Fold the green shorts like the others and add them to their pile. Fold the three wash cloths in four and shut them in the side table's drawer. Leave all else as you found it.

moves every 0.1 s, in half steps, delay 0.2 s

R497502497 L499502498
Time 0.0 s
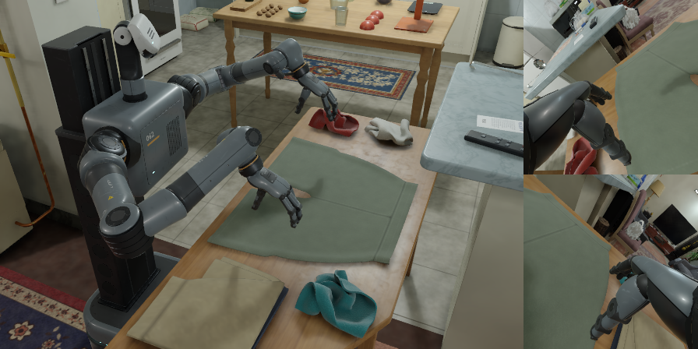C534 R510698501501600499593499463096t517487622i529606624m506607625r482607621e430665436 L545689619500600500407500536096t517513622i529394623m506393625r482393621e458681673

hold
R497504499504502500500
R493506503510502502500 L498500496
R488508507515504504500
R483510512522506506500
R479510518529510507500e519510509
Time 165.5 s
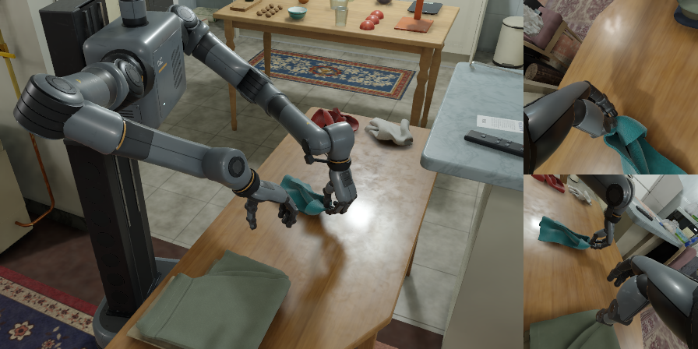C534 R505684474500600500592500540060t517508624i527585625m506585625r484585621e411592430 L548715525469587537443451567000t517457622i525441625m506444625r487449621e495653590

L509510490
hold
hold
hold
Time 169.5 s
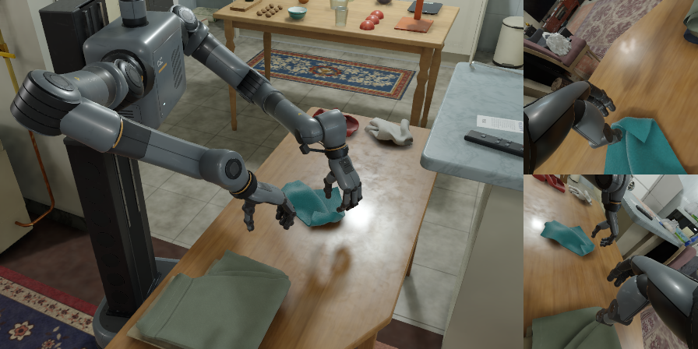C534 R504684473500600500592500540060t517508624i527585625m506585625r484585621e410591431 L552707526485597518435476573035t517479623i526427624m506427624r485427621e493659604

L508466562490490493500
L509470566490490491500
R500502496 L509476566490490491500e471510593
L510484568492490492500
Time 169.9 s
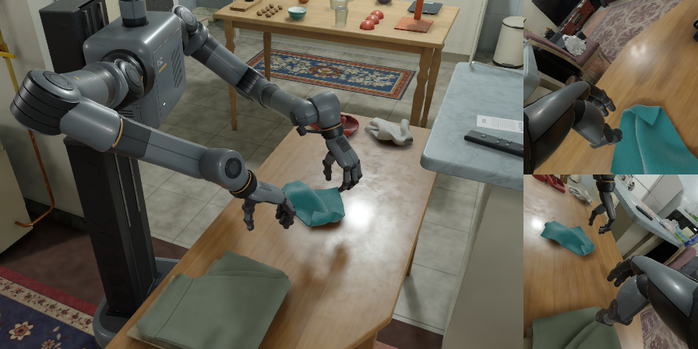C534 R504684473500600500592500540060t517508624i527585625m506585625r484585621e409591431 L554699539490599510429486569035t517479623i526427624m506427624r485427621e489662618

L510492568496492495500
L511496570497492497500
L513498569497492497500
L513498569499492498500
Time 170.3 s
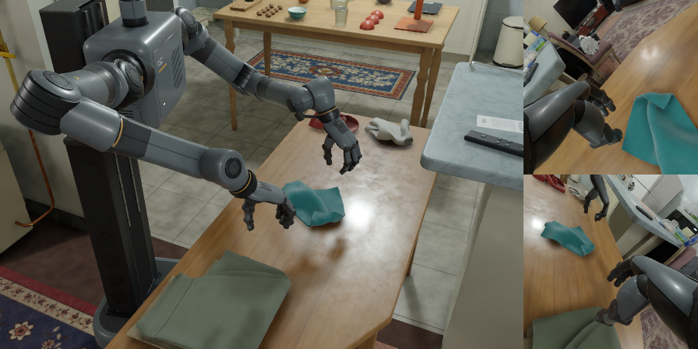C534 R504684473500600500592500540060t517508624i527585625m506585625r484585621e409591431 L556696554495600504424493564035t517479623i526427624m506427624r485427621e484663631

L513498571499492498500
L514498572499492498500
L512500573498492496500
L512500573497492497500
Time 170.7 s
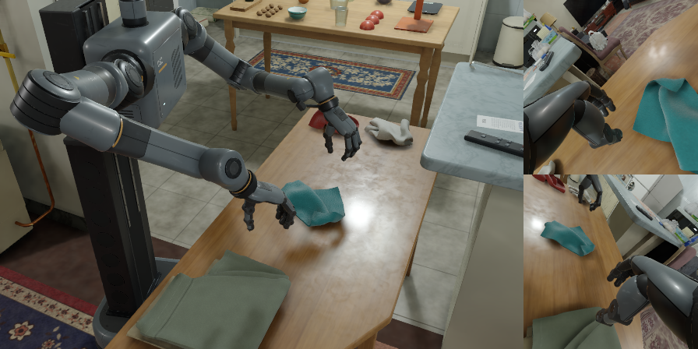C534 R504684473500600500592500540060t517508624i527585625m506585625r484585621e409591431 L559695568497600503420496560035t517479623i526427624m506427624r485427621e480663639

L514502572497492499500
L514502568499494498500
L513502560499494498500
L510502548499494498500
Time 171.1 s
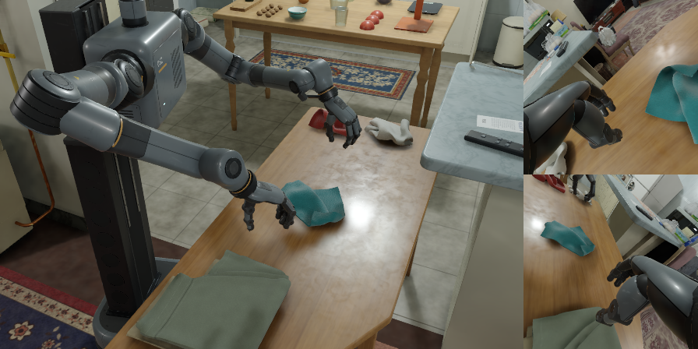C534 R504684473500600500592500540060t517508624i527585625m506585625r484585621e409591431 L561694584498600501417498556035t517479623i526427624m506427624r485427621e474662648

L506502534
L504502518500498500500
hold
hold
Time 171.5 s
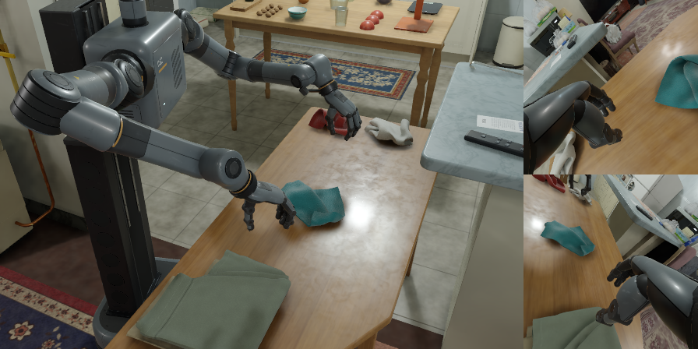C534 R504684473500600500592500540060t517508624i527585625m506585625r484585621e409591431 L563694595500600499415500553035t517479623i526427624m506427624r485427621e470660654

hold
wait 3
L497502497
hold
hold
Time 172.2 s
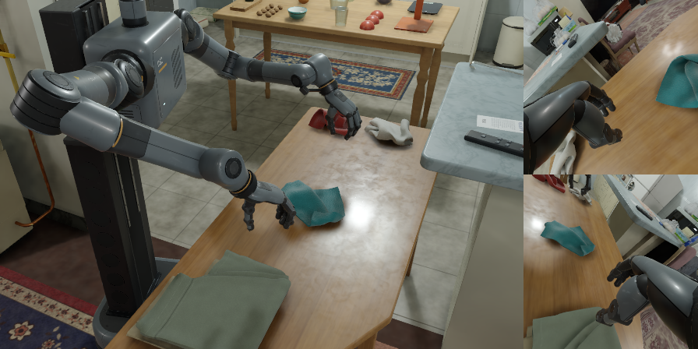C534 R504684473500600500592500540060t517508624i527585625m506585625r484585621e409591431 L563694595500600500415500553035t517479623i526427624m506427624r485427621e470660654

hold
R506506504500508500500t500504500i499495500m500494500r500495500
R513510514500516500500t500510500i499489500m500489500r501489500
R521514523503522501500t500511500i499488500m500488500r501488500
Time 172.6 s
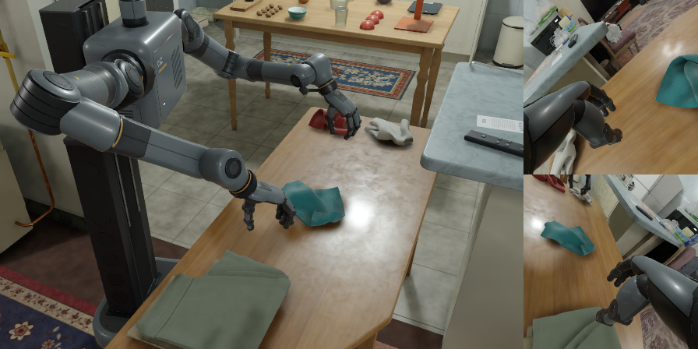C534 R504684473500600499592500539060t517508624i527585625m506585625r484585621e409591431 L563694595500600500415500553035t517479623i526427624m506427624r485427621e470660654

R525518528500528500500t500510500i499490500m500494500r501490500
R530520533500532500500t500503500m500495500 L501504497
R532520538500536500500t500504500
R533520540500538500500t500501500m500499500
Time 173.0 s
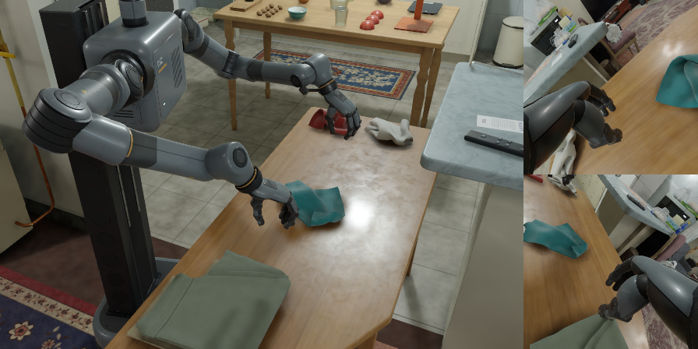C534 R508686479500600499598500522036t517520624i526572625m506573625r485572621e413598429 L563694595500600500415500553035t517479623i526427624m506427624r485427621e470660654

R530520539500538500500t500508498i500495499m500497499
R530522539500538500500t500502500i500499500m500499500e579600511
R530522539499538498500t500501500e584602522
R529520537499536498500i500502500e587598534
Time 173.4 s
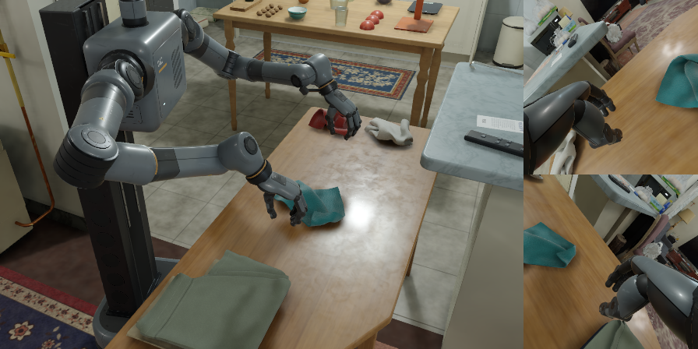C534 R516690488500600500600500493029t517524623i525568624m506570624r485571621e422615427 L563694595500600500415500553035t517479623i526427624m506427624r485427621e470660654

R527520536500536500500e586590541
R527520536500538500500i500501500
R526520534498538501500
R525518533497536499500
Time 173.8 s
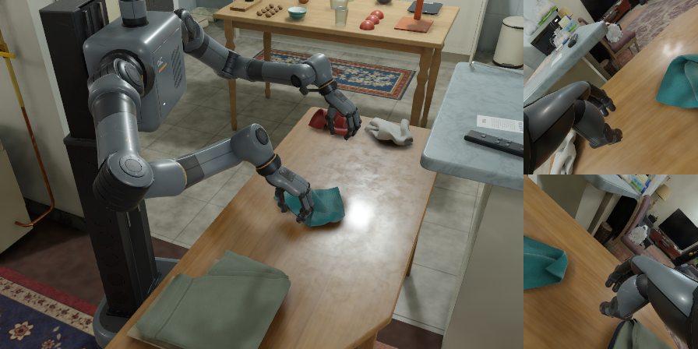C534 R523694497500600501592500462030t517523624i526570624m506570625r485571621e438636433 L563694595500600500415500553035t517479623i526427624m506427624r485427621e470660654

R526518534495536498500
R528518534492536497500
R529516537491536495500e589546588
R528514538491536495500
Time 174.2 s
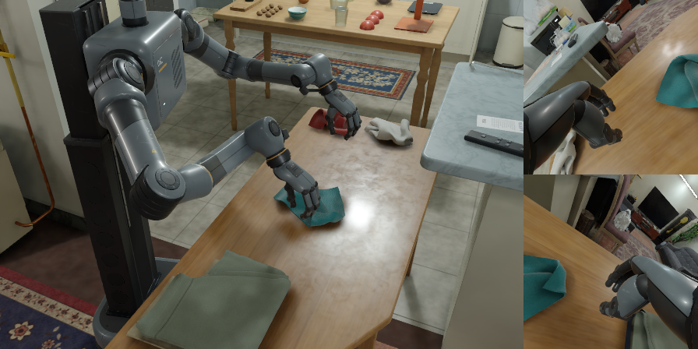C534 R528697504501600498580498441030t517523624i526570625m506570625r485571621e448645441 L563694595500600500415500553035t517479623i526427624m506427624r485427621e470660654

R528510540489536496500
R528510540489536496500
R528510540491536495500e571514607
R526514539491534495500e589464594
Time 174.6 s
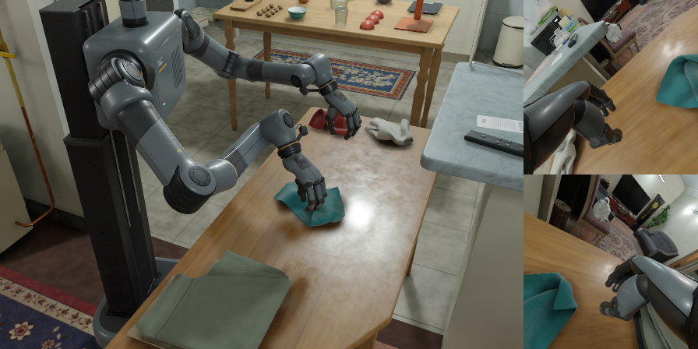C534 R534699513503600491561491421030t517523624i526570625m506570625r485571621e461653457 L563694595500600500415500553035t517479623i526427624m506427624r485427621e470660654

R526514534489534496500e601422587
R525512528489536496500e591420593
R523512527491538495500e571438607
R519514524491538495500e552458613
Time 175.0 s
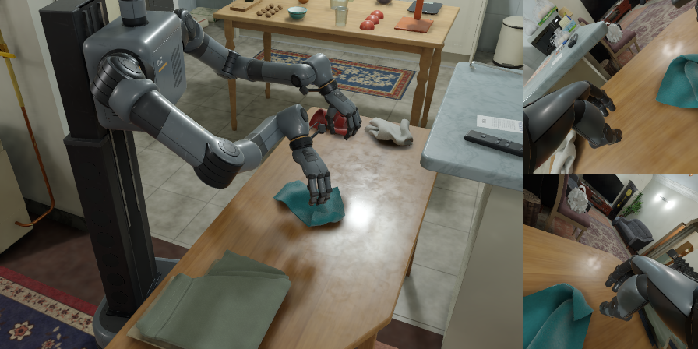C534 R540702521503598483538483409030t517523624i526570625m506570625r485571621e476647472 L563694595500600500415500553035t517479623i526427624m506427624r485427621e470660654

R516516521491536495500e535474616
R512518517491536495500e519488614
R509524511493534494500e508500612
R502536504494526496500e493514599
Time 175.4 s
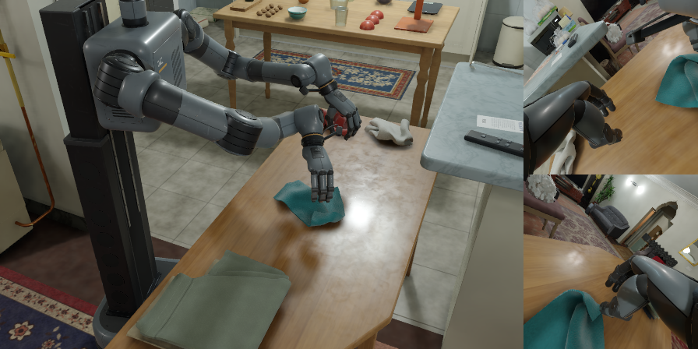C534 R544705527500597475511475404030t517523624i526570625m506570625r485571621e487638489 L563694595500600500415500553035t517479623i526427624m506427624r485427621e470660654

R497546499497514497500
R497552497499506498500
R496552495
R496532495
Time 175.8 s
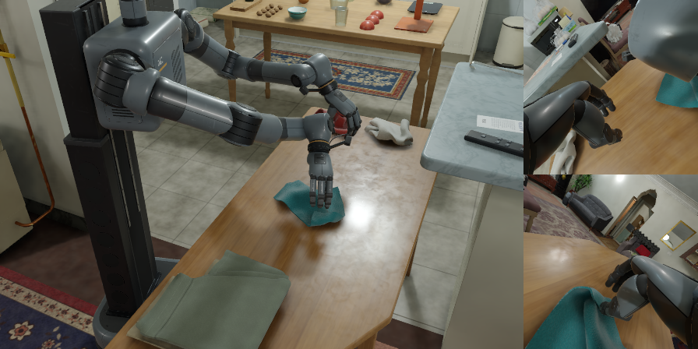C534 R545713528498596472494472404030t517523624i526570625m506570625r485571621e487640503 L563694595500600500415500553035t517479623i526427624m506427624r485427621e470660654

R496512495
hold
hold
hold
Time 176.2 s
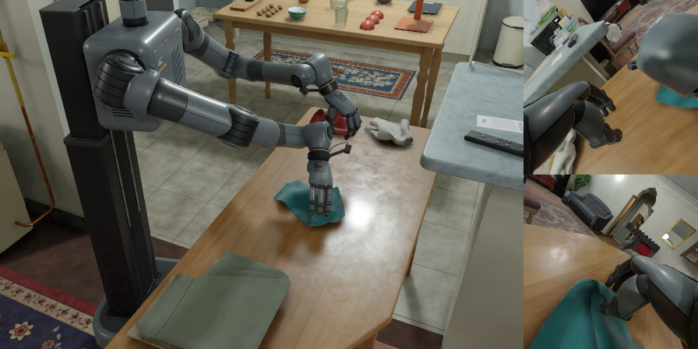C534 R545719528498596472493471404030t517523624i526570625m506570625r485571621e485643507 L563694595500600500415500553035t517479623i526427624m506427624r485427621e470660654

hold
hold
R495500498
hold
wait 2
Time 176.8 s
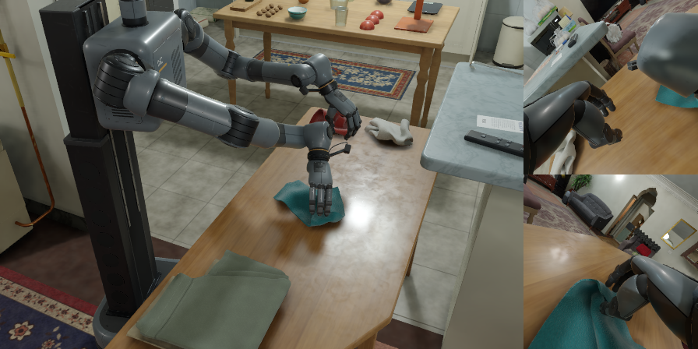C534 R545718529498596472493472404030t517523624i526570625m506570625r485571621e485643507 L563694595500600500415500553035t517479623i526427624m506427624r485427621e470660654

hold
R495504493
R495510493
R493514494
R493512494
hold
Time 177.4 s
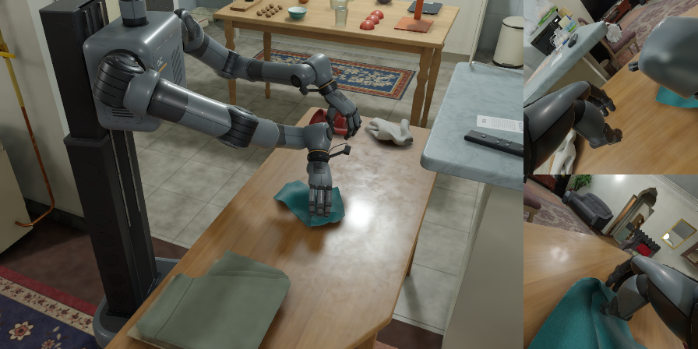C534 R545720528498596472493472404030t517523624i526570625m506570625r485571621e484644508 L563694595500600500415500553035t517479623i526427624m506427624r485427621e470660654

R496502495
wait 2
R495502493498500501500t500502500i500498500m500498500r500497500
R495502493496500502500t501509498i500496499m500497499r501493500
R495502493496500502500t502520495i499490498m500494498
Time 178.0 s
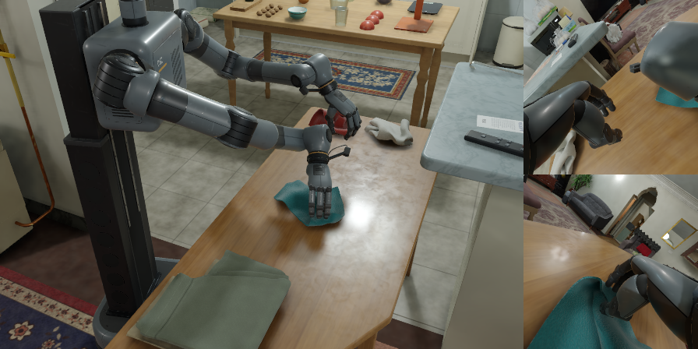C534 R545721528498596472493472404030t517523624i526570625m506570625r485571621e484645508 L563694595500600500415500553035t517479623i526427624m506427624r485427621e470660654

R494500492496500500500t503530489i499484495m500491497
R493500490494500501500t503528489i499484495m500491497r500498500
R492500492494500501500i499488496m500493498r500497500
R492500492494500501500t502511495m500495499r500496500
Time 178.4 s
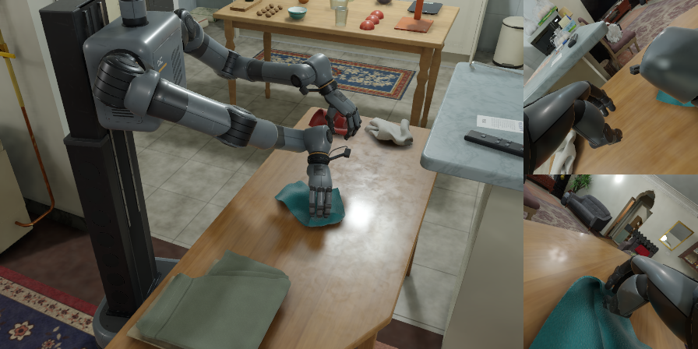C534 R545721528498595469494469405005t518541620i525561623m506564623r486564621e483645511 L563694595500600500415500553035t517479623i526427624m506427624r485427621e470660654

R492502491492500501500t502508497r500496500e483498560
R486504489490500502500t499484507i500505502m500504503e481500572
R492496491489500500500t499488507i500502502m500501503r501494500e475496578
R492492497t499491506m500500503r501494500e481486572
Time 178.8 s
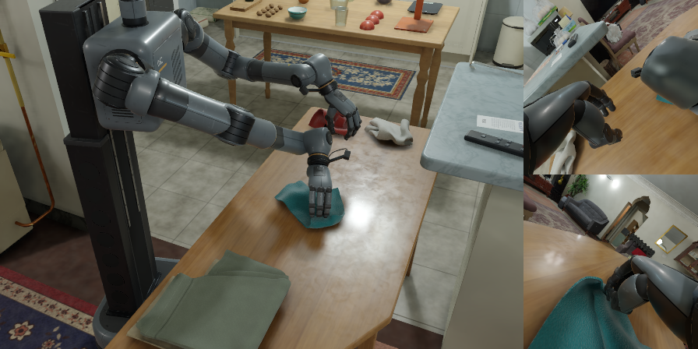C534 R544722527496593464494464407000t518550617i525558622m506557621r486560621e482646515 L563694595500600500415500553035t517479623i526427624m506427624r485427621e470660654

R494490496497500499500t499499502i500499501m500497501r501494499e487476556
R491492489t500504500i500497500m500495500r501494499e492486541
R489494490t500505500i500496500m500495500r501494500e488500527
Ri500496500m500495500e485508522
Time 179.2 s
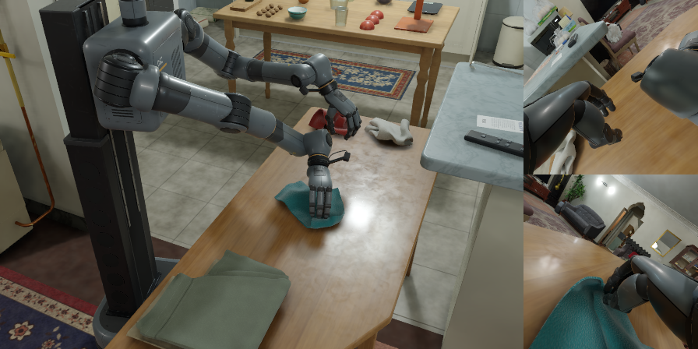C534 R545722527496591459494459409004t517539624i525560624m506558625r487554621e481642524 L563694595500600500415500553035t517479623i526427624m506427624r485427621e470660654

Rt500504500i500496500m500495500r500497500
Rt500504500i500496500m500494500
Ri500495500
Ri500495500
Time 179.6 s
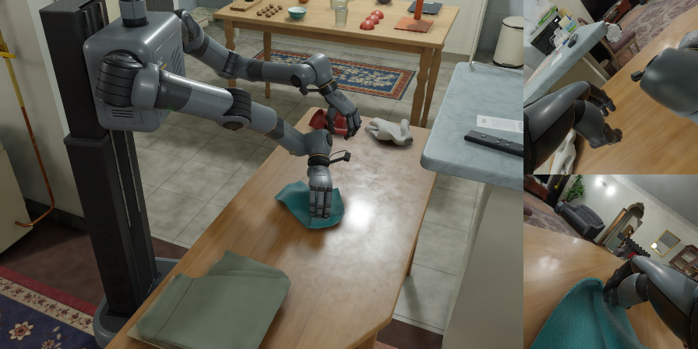C534 R545722527496591459494459409000t517543624i524556625m506553625r487548621e482640525 L563694595500600500415500553035t517479623i526427624m506427624r485427621e470660654

Ri499494499
Rt500506498m500496498
Rt502519493i499490496m500493496
Rt504531486i499484492m500489494
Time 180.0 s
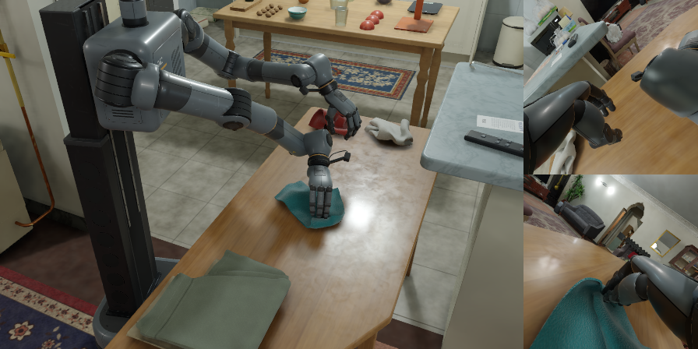C534 R544722527496591459494459409000t517542625i524553625m506550626r487548621e482640525 L563694595500600500415500553035t517479623i526427624m506427624r485427621e470660654

Rt506537481i498480490m500488493
Rt506536482
R489498485502498499500
R491494484506492499500e519480479
R495488489511490500500e522474464
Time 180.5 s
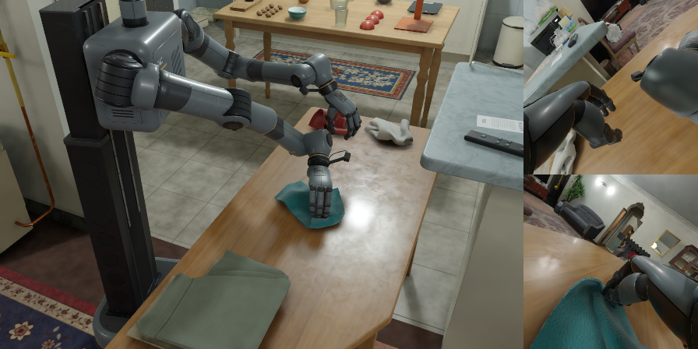C534 R544722527496591459494459409000t516546624i524552625m506550626r487548621e482640525 L563694595500600500415500553035t517479623i526427624m506427624r485427621e470660654

R498486490513490499500e517472469
R499482487517484499500e523458462
R501476487520480500500
R500476485520480500500
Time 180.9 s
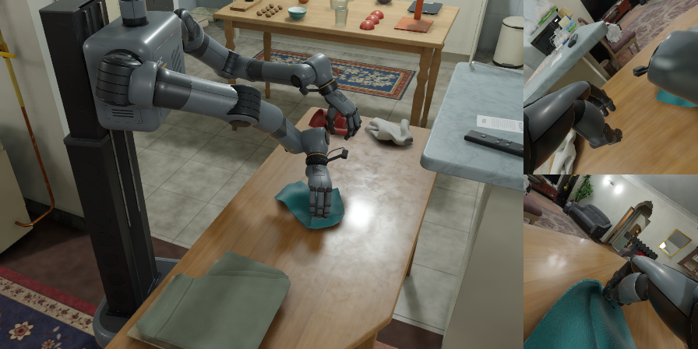C534 R544720525499594465499465406000t516546624i524552625m506550626r487548621e488632513 L563694595500600500415500553035t517479623i526427624m506427624r485427621e470660654

R499482487518482501500
R499490492511490500500
Rt501496500i500499500m500501499r500503500
Rt501495500i500501500m500502500
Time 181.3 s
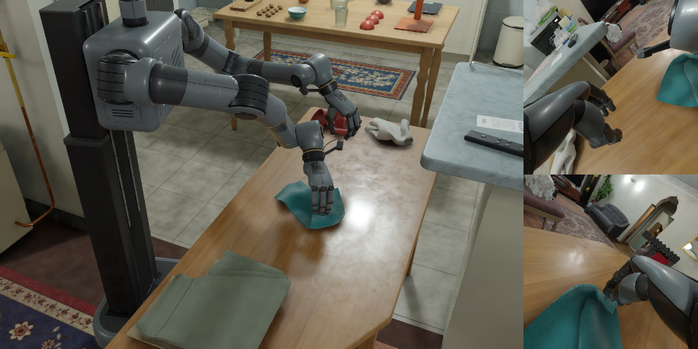C534 R545715524504598480514479403000t516546624i524552625m506550626r487548621e492619498 L563694595500600500415500553035t517479623i526427624m506427624r485427621e470660654

Rt500495499r500503500
Rm500501500
Rt500502499i500498500
Rt500505499i500497499m500499499
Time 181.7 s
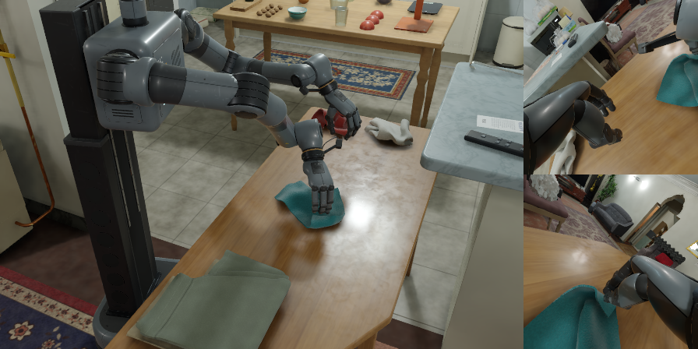C534 R545714524504598480514480403000t516542624i524553625m506551625r487551621e493619498 L563694595500600500415500553035t517479623i526427624m506427624r485427621e470660654

Rt501511496i499493497m500497498
Rt502518493i499489495m500494497
Rt501510497i500494498m500497499
R498502496t501505498i500497499m500499499r500501500
R494502496t500495500i500505500m500507500r499508501
R489504496501500502500t500481501i502517501m500517501r499514501
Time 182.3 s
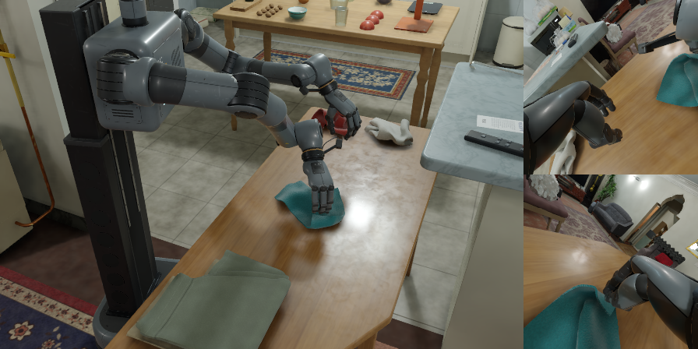C534 R545714524504598480514480403000t516544622i524552625m506551625r487551621e493619498 L563694595500600500415500553035t517479623i526427624m506427624r485427621e470660654

R485506496t500474501i502519501m500520502r498517500
R485510496i502519500m500513499r498517499
R488512497500502500500m500510499
R492516497
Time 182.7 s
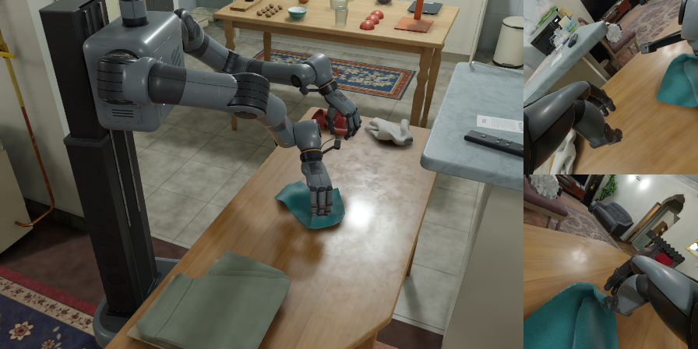C534 R543715524503598480514480403027t516525624i525569626m506569626r486566621e492619497 L563694595500600500415500553035t517479623i526427624m506427624r485427621e470660654

R495520498498500501500t501499500i500501500
R497522497496500500500
R499520498496500500500t501501500i500499500
R501516497496500500500
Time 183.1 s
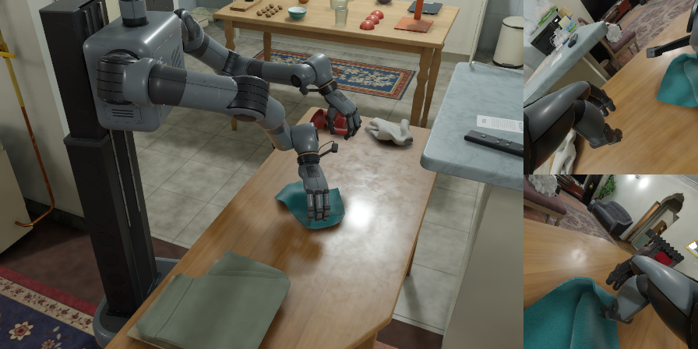C534 R541718524503598480514480403042t516517623i526576625m506575625r485575621e492621498 L563694595500600500415500553035t517479623i526427624m506427624r485427621e470660654

R499510492
R499506487502500499500
R500504480504500500500
R501504478
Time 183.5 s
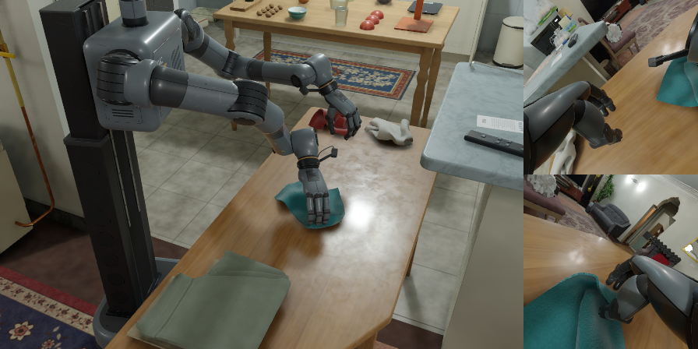C534 R541721523502597477514477404041t517518623i526575625m506576625r485575621e492624500 L563694595500600500415500553035t517479623i526427624m506427624r485427621e470660654

R502502475e496510500
R502502475503498501500e498516495
R501504473504500500500e499510498
R501504473504500500500
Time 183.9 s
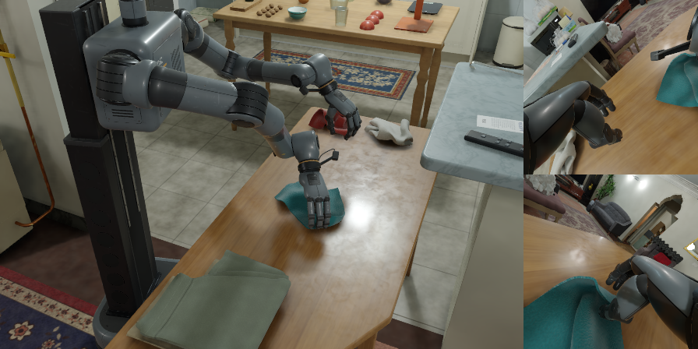C534 R542722519502598479514479403041t517518623i526575625m506576625r485575621e491625494 L563694595500600500415500553035t517479623i526427624m506427624r485427621e470660654

R503504477504500500500
R504504479504500500500
R502504480506500499500
R501504478506500499500
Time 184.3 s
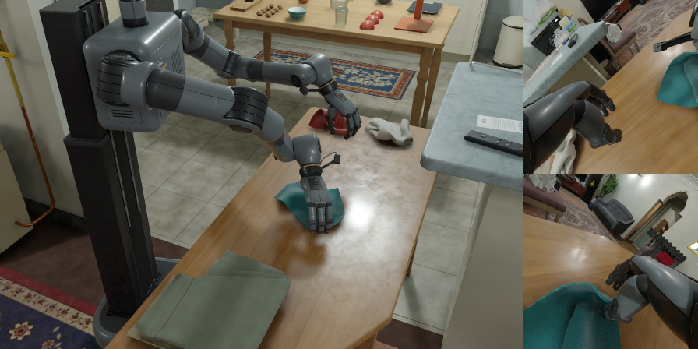C534 R542722515502598482514482403041t517518623i526575625m506576625r485575621e491624490 L563694595500600500415500553035t517479623i526427624m506427624r485427621e470660654

R501506478504500500500
R501506482504500500500
R501504487
R500502489503500501500
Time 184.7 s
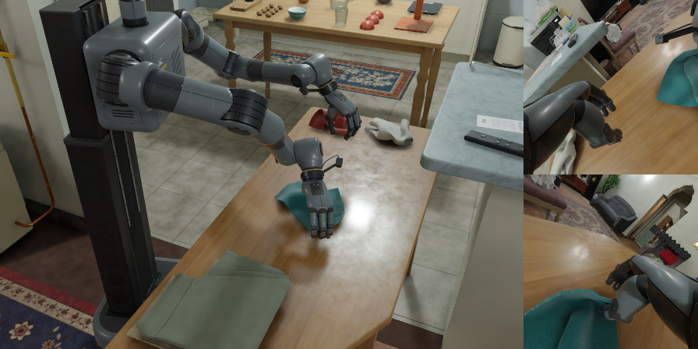C534 R543723511502599485514485402041t517518623i526575625m506576625r485575621e490623486 L563694595500600500415500553035t517479623i526427624m506427624r485427621e470660654

hold
R500502496
hold
hold
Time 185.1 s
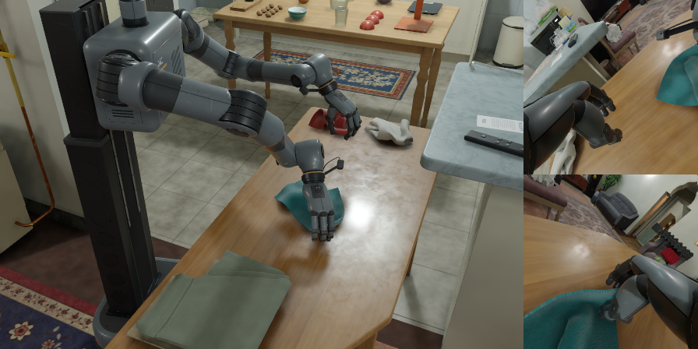C534 R543723509501599487514487402041t517518623i526575625m506576625r485575621e490623484 L563694595500600500415500553035t517479623i526427624m506427624r485427621e470660654

hold
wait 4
R499502498500498500500t500502500i500498500m500498500r500496500
R499504498500496500500t501508499i500495499m500497499r501494500
R499504498502494499500t500504500i500496500m500496500r500497500
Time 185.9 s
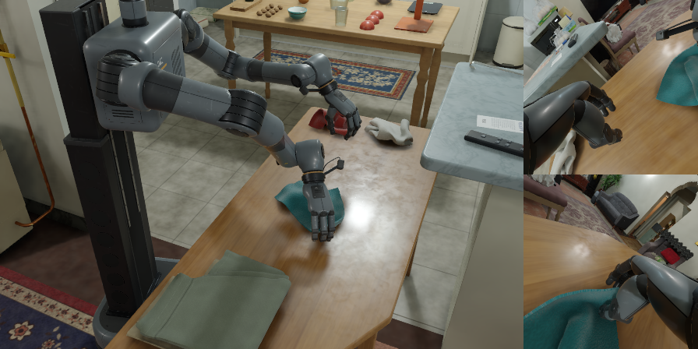C534 R543723509501599487514487402041t517518623i526575625m506576625r485575621e490623484 L563694595500600500415500553035t517479623i526427624m506427624r485427621e470660654

R497502497503494501500t501509499i500494499m500497499r500496500
R498502496503492501500t500500501i500499500m500498500r500499500
R499504498504490500500t500502500i500495500m500495500r500496500
R497504499504490500500t499502500r500496500
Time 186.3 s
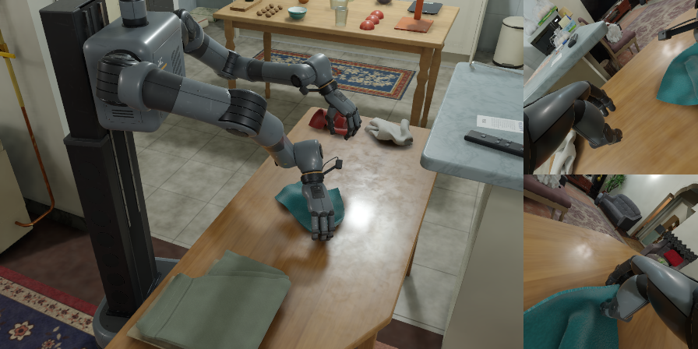C534 R543723509501599489518489402029t517525623i526569624m506572624r485570621e490622483 L563694595500600500415500553035t517479623i526427624m506427624r485427621e470660654

R497502497503492501500t500504500m500495500r500496500
R499502498503492501500i500495500m500495500r500496500
R499504498504490500500t500503500i500495500m500495500r500496500
R498504496504490500500t500503500i500495500m500495500r500496500e505490515
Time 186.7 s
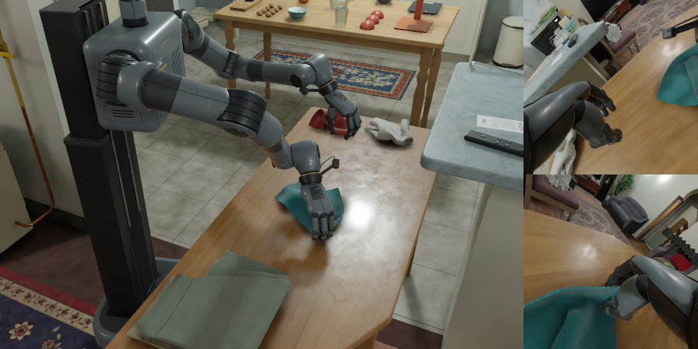C534 R543723509502600491525491403023t517527623i525566625m506567625r486566621e490621481 L563694595500600500415500553035t517479623i526427624m506427624r485427621e470660654

R498504496503490501500t500504500i500495500m500495500r500496500
R497504499503492501500i500495500m500495500r500496500
R497504499503492501500t500504500i500495500m500495500r500496500
R499502498504492500500t499504500i499495500m500495500r500496500
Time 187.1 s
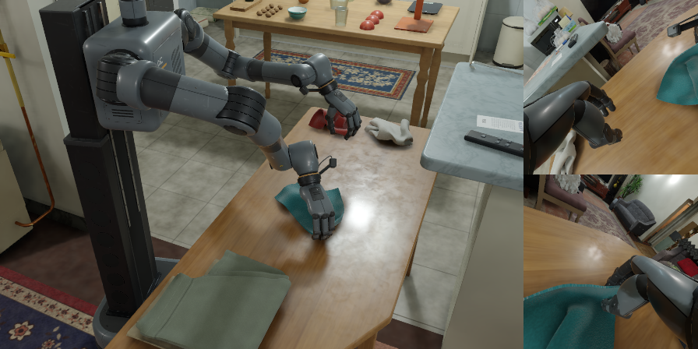C534 R543724510502600493532493405014t517530623i525560625m506561625r486561621e489619479 L563694595500600500415500553035t517479623i526427624m506427624r485427621e470660654

R499502498504492498500t499504500i499495500m500495500r500495500
R498504496502494499500t500504500i499494500m500495500r500495500
R499504498501494502500t500505500i499494499m500495500r500495500
Rt500505500i499494499m500494500r500495500
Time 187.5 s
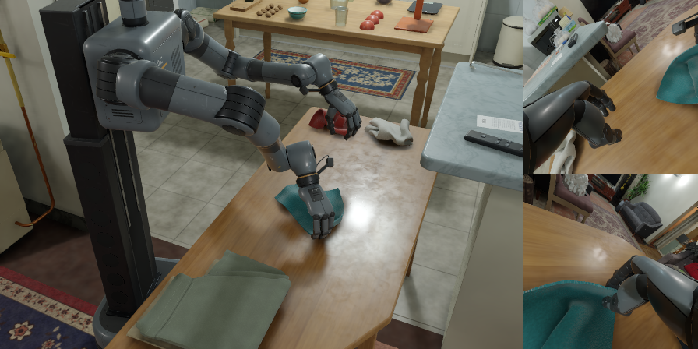C534 R542724510502600496537496407004t517534624i524555625m506555625r487556621e489618477 L563694595500600500415500553035t517479623i526427624m506427624r485427621e470660654

Rt500506500r500495500
Rt501511497i499492498m500496498r500496500
Rt503525490i499484493m500492495
Rt505536483i498477489m500488493
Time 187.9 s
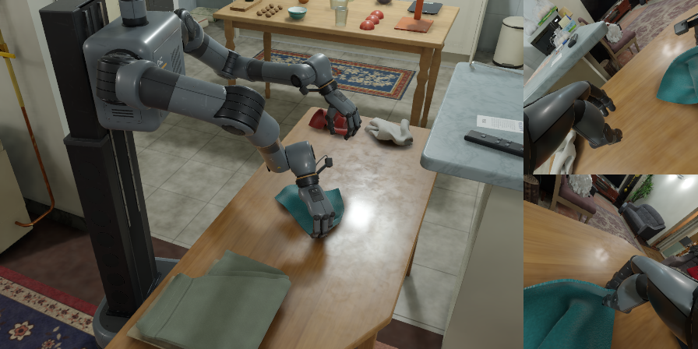C534 R542724510501600496540496408000t517536625i524552626m506551626r487549621e489618477 L563694595500600500415500553035t517479623i526427624m506427624r485427621e470660654

Rt505537482i498478489
hold
Ri498478489
hold
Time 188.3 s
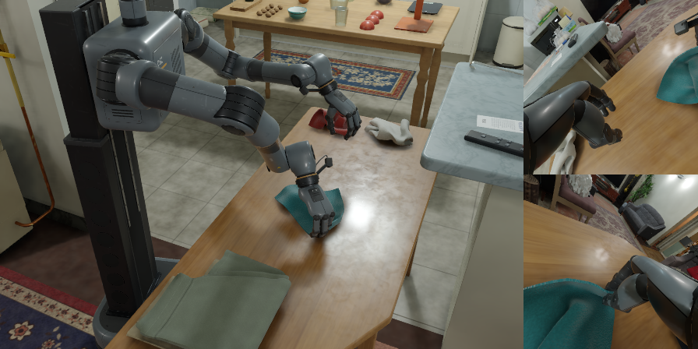C534 R542724510501600496540496408000t517537624i524550625m506549625r487548621e489618477 L563694595500600500415500553035t517479623i526427624m506427624r485427621e470660654

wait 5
R500504496
hold
hold
L500502496r500501500
R500502496502494499500 L500504489500496500500t500499500m500499500r500503500
R500500496502486499500 L499506483500492500500t501491499i500504500m500502500
R500500496500480500500 L499508477503488501500t500498500i500502500m500501500
R500500496500474500500e501498502 L499510472503484501500t500494499i500503499
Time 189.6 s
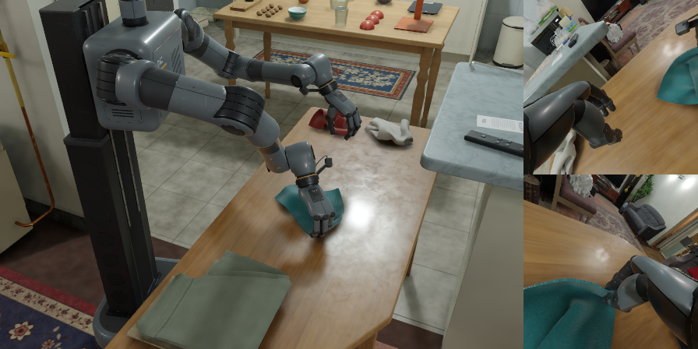C534 R542724510501600497541497409000t517538624i524551625m506549625r487548621e489618476 L563694594500600499414500552035t517479623i526427624m506427624r485428621e470660653

R501498497503470501500e495502489 L499514468501480502500t501484496i499509498m500505499
R500498496503466501500 L497516464501478502500t500499500i500501500m500500501
R501498497503464501500 L498518461501478502500t501493499i500505500m500503500
R501498497503464501500 L497522462502478504500t499511503i500495502m500499501
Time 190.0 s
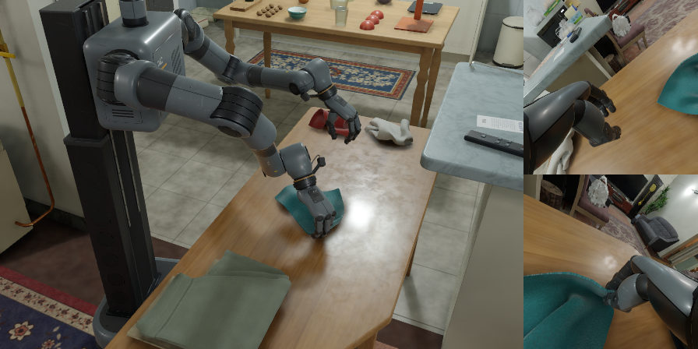C534 R543723510501600498560497420000t517538624i524551625m506549625r487548621e486616470 L563696588499600500408499540018t517467621i525434623m506430624r485430621e472664647

R500498496503466501500 L497520462502478504500i500497501
R500498496503466501500e497494493 L496520460503478501500
R500500496503466501500e491504484 L493524459503480501500
R500500496502466499500 L493526459501480502500t500501500
